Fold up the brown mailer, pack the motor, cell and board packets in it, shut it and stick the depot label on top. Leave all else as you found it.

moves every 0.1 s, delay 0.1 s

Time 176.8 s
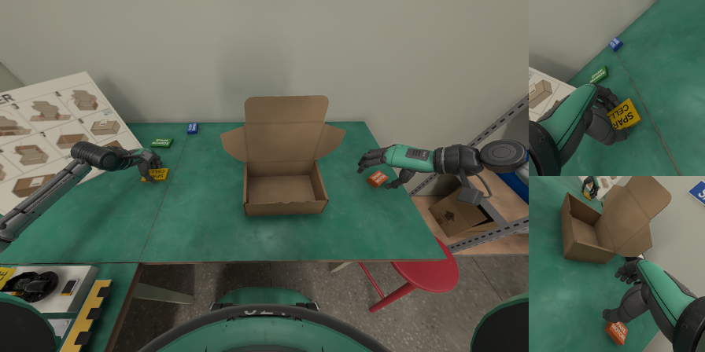C552 R581601326489597520420480556070t515505624i521589625m504589625r488590622l473588610e627552224 L405625349500600500505500400047t515486624i521424625m504424625r487425622l473427609e385572242 E500546

L501456500
L504451499
L518456500
L534467501
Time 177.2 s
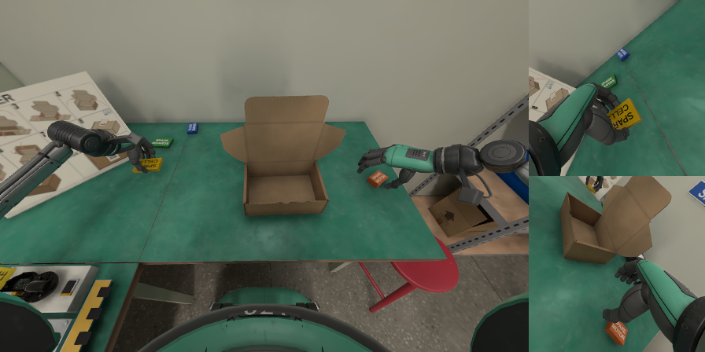C552 R581601326489597520420480556070t515505624i521589625m504589625r488590622l473588610e627552224 L406608349500600500505500400047t515486624i521424625m504424625r487425622l473427609e382566243 E500546

L545483502
L551494502
L554499503
L554500502
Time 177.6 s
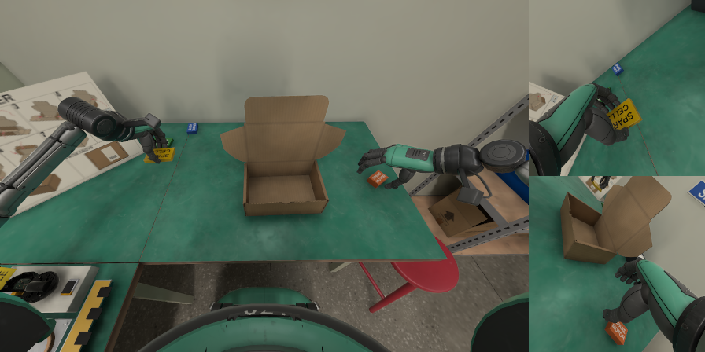C552 R581601326489597520420480556070t515505624i521589625m504589625r488590622l473588610e627552224 L424599349500600500505500400047t515486624i521424625m504424625r487425622l473427609e387570251 E500546

L554501501
L553501498
L550500488500501500500
L545500476
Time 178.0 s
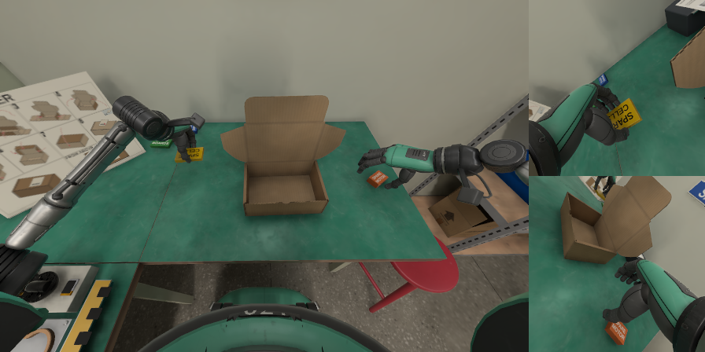C552 R581601326489597520420480556070t515505624i521589625m504589625r488590622l473588610e627552224 L447599349500600500505500400047t515486624i521424625m504424625r487425622l473427609e397577261 E500546

L534501463
L525501454e497506487
L525501454
L531501460
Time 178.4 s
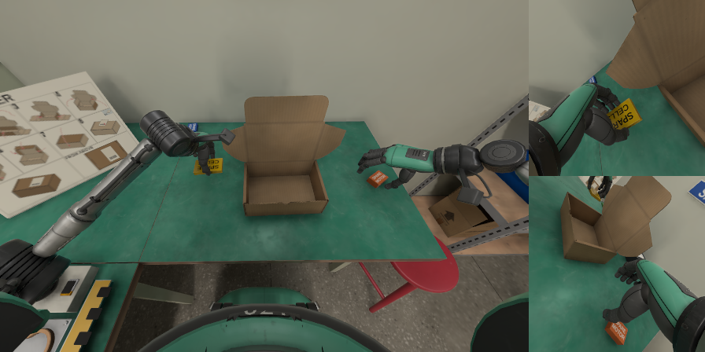C552 R581601326489597520420480556070t515505624i521589625m504589625r488590622l473588610e627552224 L463599335500600501504501400047t515486624i521424625m504424625r487425622l473427609e401581260 E500546

L542501475t499488499r501502500
L550501490
L553500500499501500500
L554500504
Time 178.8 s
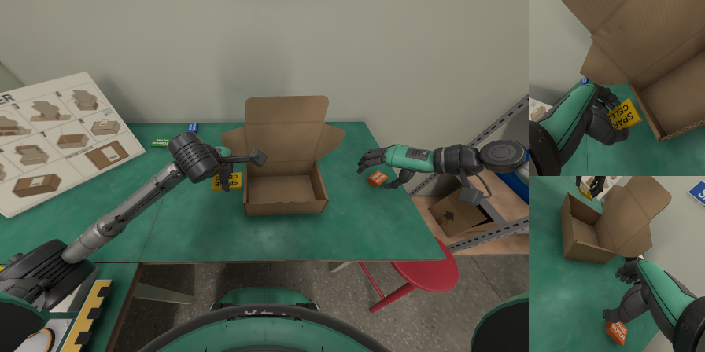C552 R581601326489597520420480556070t515505624i521589625m504589625r488590622l473588610e627552225 L480599323500600501505501400047t515486624i521424625m504424625r488425622l473427609e411587263 E500546

L554500505e546502525
L553500505e545498522
L553500505e546496518
L553501505e546495514
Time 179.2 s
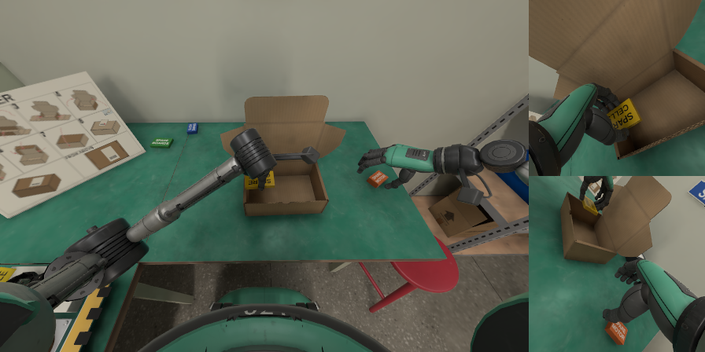C552 R581601326489597520420480556070t515505624i521589625m504589625r488590622l473588610e627552224 L503599325500600500504500400047t515486624i521424625m504424625r488426622l473427609e431588274 E500546

L551505505e543495510
L546512504e537496505
L530526502e520502497
L513538501e503508491
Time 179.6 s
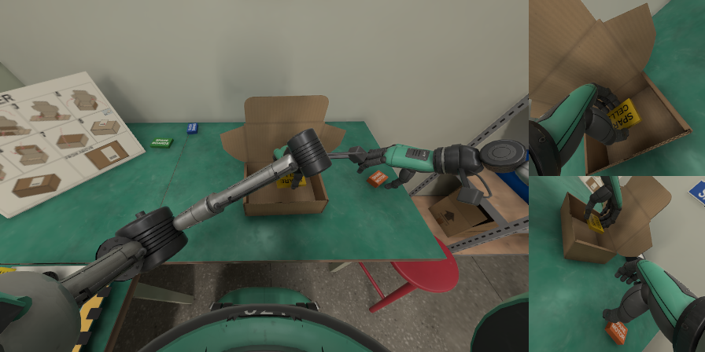C552 R581601326489597520420480556070t515505624i521589625m504589625r488590622l473588610e627552224 L525602326499600500503500400047t515486624i521424625m504424625r488426622l473427609e450586278 E500546

L502543501e494511488
L498541500e493510489
L498531500
L499520500
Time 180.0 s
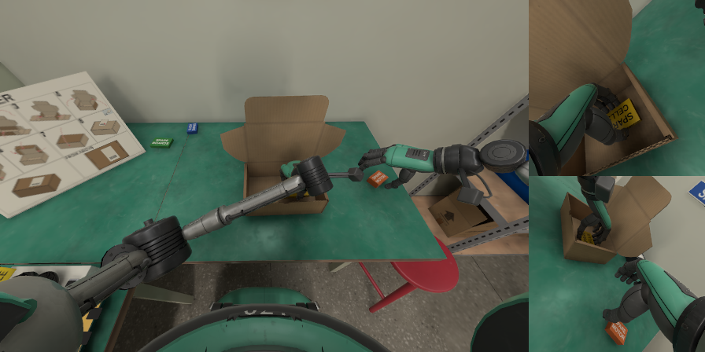C552 R581601326489597520420480556070t515505624i521589625m504589625r488590622l473588610e627552224 L529618327500600500503500400047t515486624i521424625m504424625r488426622l473427609e450589274 E500546

L500509500
hold
hold
hold
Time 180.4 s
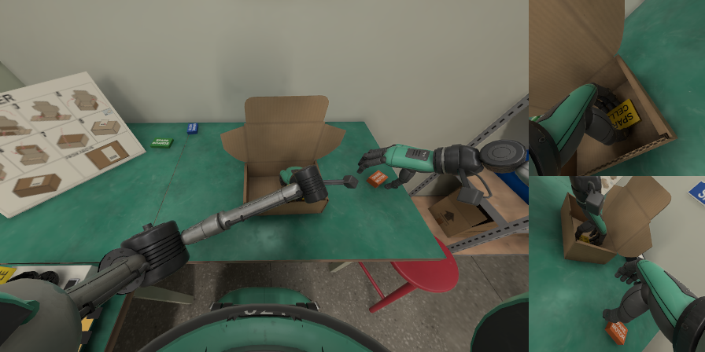C552 R581601326489597520420480556070t515505624i521589625m504589625r488590622l473588610e627552225 L529623327500600501503501400047t515486624i521424625m504424625r488426622l473427609e449590273 E500546

L499505499t501494500i500502500m500502500r500501500
L498505499t500499500i500499500m500500501r500500501
L498506499498500501500t500501500m500499500r500499500l500499500
Lt500501500i500498500m500498500r500498500l500498500
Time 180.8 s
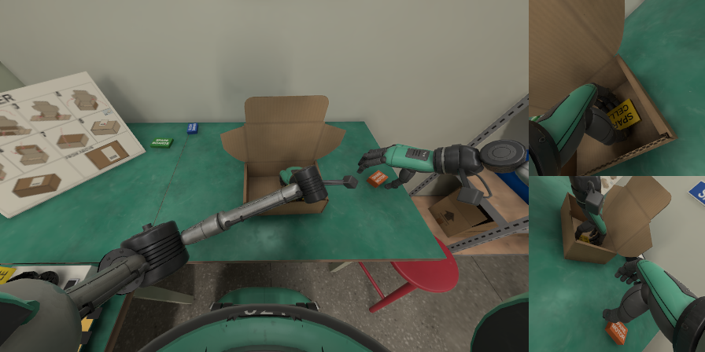C552 R581601326489597520420480556070t515505624i521589625m504589625r488590622l473588610e627552225 L529623327500600501503501400049t515487624i521423625m504423626r488424622l473427609e449590273 E500546

Lt500502500i500498500m500498500r500498499l500497500
L498503499t500503500i500497500m500497500r500497500l500496500
Lt500507500i500491500m500491500r500491500l500492500
Li500490500m500490500l500491500
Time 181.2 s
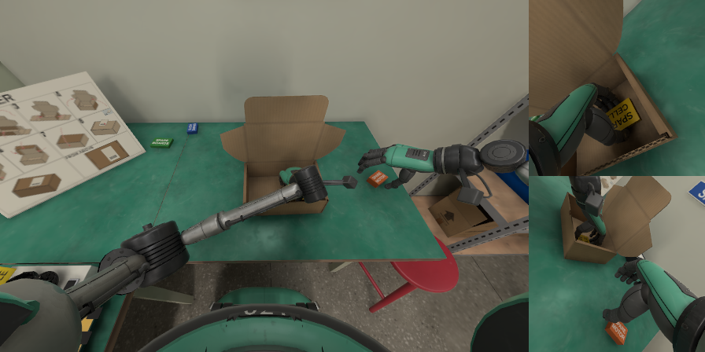C552 R581601326489597520420480556070t515505624i521589625m504589625r488590622l473588610e627552225 L528623327499600500503500400052t515488624i521422625m504421625r488421622l473423609e449590273 E500546

L499503500t500506500i500490500m500491500
Li500493500m500494500
Ll500497500
Lt500499500i500499501m500499501
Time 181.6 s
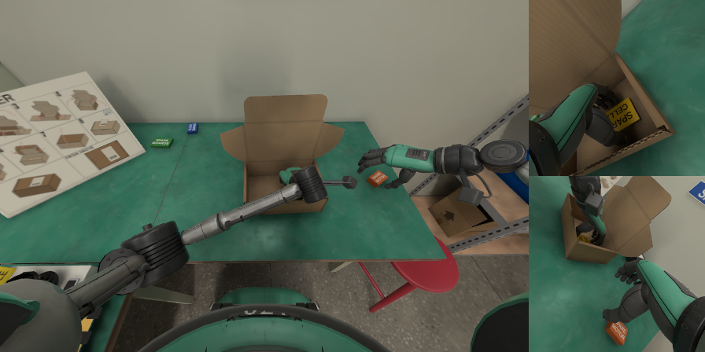C552 R581601326489597520420480556070t515505624i521589625m504589625r488590622l473588610e627552225 L528623327499600500503500400066t515494624i521413625m504412625r488414622l473415609e449591273 E500546

L499496500t500501500i500498501m500497501l500498500
L499481500t500502500i500497500r500497500l500497499
L500464501t500505500i500497500m500496500r500494500l500494498
L500452500t500505500i500497500r500493500
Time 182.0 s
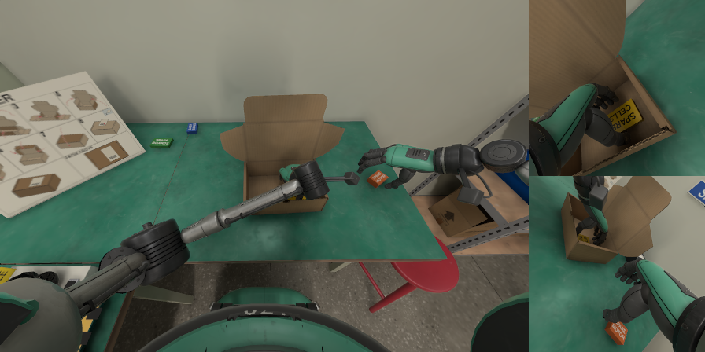C552 R581601326489597520420480556070t515505624i521589625m504589625r488590622l473588610e627552224 L528618327499600499503499400070t515495624i521410626m504410626r488412622l473411609e449590273 E500546

L492452499l500497499e500488513
L474463498l500498499e484493509
L458478496499500501500e469499501
L450491495499501502500l500499500e457499498
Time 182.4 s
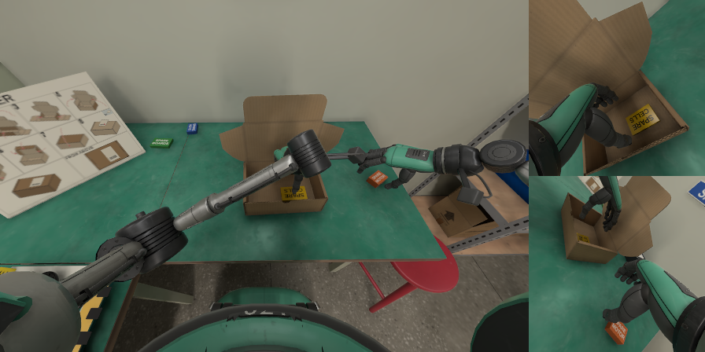C552 R581601326489597520420480556070t515505624i521589625m504589625r488590622l473588610e626552224 L521601326499600499503499400077t515499624i521407626m504407625r488407622l473406607e448586278 E500546

L447497495500501503500e449495497
L445499495500501503500e448495492
L446499495e450496485
L446500494499501502500
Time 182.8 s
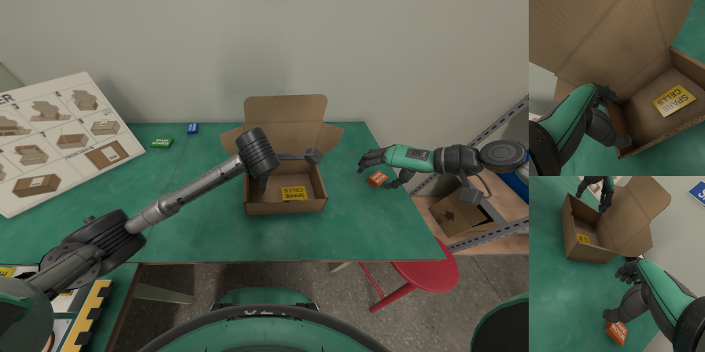C552 R581601326489597520420480556070t515505624i521589625m504589625r488590622l473588610e627552224 L498599324496600500502500400077t515500624i521407626m504407625r488407622l473405607e428585276 E500546

L446499496500501503500
L446499498500501503500
L450500507500501503500
L456500521
